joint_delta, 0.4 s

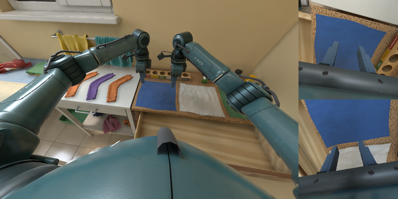R joints 72 9 -58 65 -118 107 -43, 555 -59 908, -2 1 -100, 100 0 -2, 45. L joints 82 20 -76 68 79 -96 -44, 566 110 908, 0 -1 -100, 100 0 0, 43. Torso joints 348. Base. Camera 105 11 1272, 64 9 -76, 14 -99 0

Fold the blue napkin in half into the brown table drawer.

R491489451427504425463500 L461488485464474546477500 B500500500
